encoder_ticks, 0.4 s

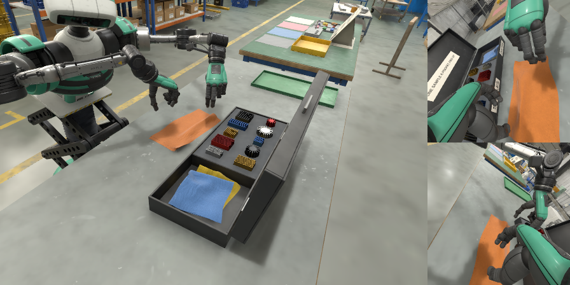R joints 126 42 -94 105 112 -57 -12, 513 -15 110, 1 1 -100, 30 96 1, 46, tips 15 16 124, 24 77 125, 6 78 125, -10 40 66, -21 39 60. L joints 108 46 -74 86 101 -71 -19, 619 133 101, 0 1 -100, -51 86 1, 45, tips 15 -17 124, 24 -77 125, 6 -77 125, -10 -40 66, -21 -39 60. Torso joints 119. Base. Camera 1052 -679 588, -35 72 -60, 87 49 8
3483,2532,973,3244,3326,1394,1910,46,15,16,124,24,77,125,6,78,125,-10,40,66,-21,39,60,3276,2569,1201,3030,3193,1239,1831,45,15,-17,124,24,-77,125,6,-77,125,-10,-40,66,-21,-39,60,119,0,0,2048

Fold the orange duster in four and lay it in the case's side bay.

3473,2513,979,3226,3332,1391,1893,46,15,16,124,23,77,125,6,78,125,-10,40,66,-21,40,59,3271,2546,1205,3003,3206,1230,1791,46,15,-17,124,24,-76,125,6,-77,126,-10,-40,66,-21,-39,59,119,0,0,2048
